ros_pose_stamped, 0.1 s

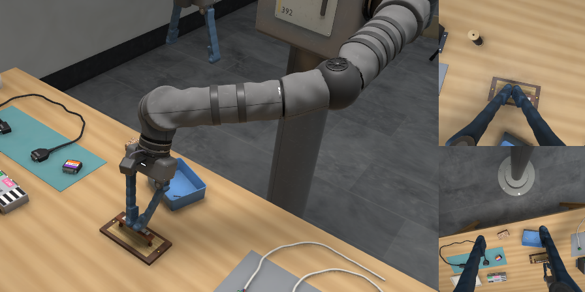R 400 -115 288, 0 0 -100, -5 100 0, 124. L 738 62 67, 36 5 -93, 14 -99 0, 2. Camera 1160 620 798, -61 -51 -60, -67 74 6
right_pose: {position: {x: 0.3996, y: -0.1147, z: 0.2880}, orientation: {x: 0.023, y: -1.000, z: 0.000, w: 0.000}}
right_gripper: {position: 0.1240}
left_pose: {position: {x: 0.7377, y: 0.0623, z: 0.0672}, orientation: {x: -0.981, y: -0.067, z: -0.184, w: 0.011}}
left_gripper: {position: 0.0020}

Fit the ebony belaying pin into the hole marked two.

left_pose: {position: {x: 0.7382, y: 0.0626, z: 0.0672}, orientation: {x: -0.981, y: -0.056, z: -0.185, w: 0.009}}
left_gripper: {position: 0.0000}
